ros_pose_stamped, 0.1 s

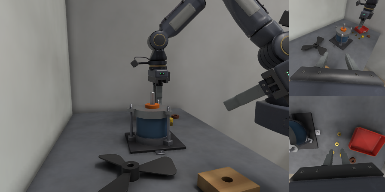R 411 -432 92, 0 0 -100, -21 -98 0, 24. L 444 -36 157, 35 -77 -53, -91 -41 0, 56. Base. Camera 790 266 235, -42 -90 -15, -91 42 -1
right_pose: {position: {x: 0.4109, y: -0.4316, z: 0.0915}, orientation: {x: -0.994, y: 0.106, z: 0.001, w: 0.001}}
right_gripper: {position: 0.0240}
left_pose: {position: {x: 0.4436, y: -0.0357, z: 0.1572}, orientation: {x: 0.735, y: -0.474, z: 0.407, w: 0.262}}
left_gripper: {position: 0.0558}
base: {forward: 0.0000, left: 0.0000, turn_left: 0.000}

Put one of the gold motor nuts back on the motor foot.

right_pose: {position: {x: 0.4104, y: -0.4314, z: 0.0623}, orientation: {x: -0.995, y: 0.104, z: -0.002, w: -0.001}}
left_pose: {position: {x: 0.4435, y: -0.0358, z: 0.1571}, orientation: {x: 0.735, y: -0.475, z: 0.407, w: 0.262}}
base: {forward: 0.0002, left: 0.0000, turn_left: 0.000}
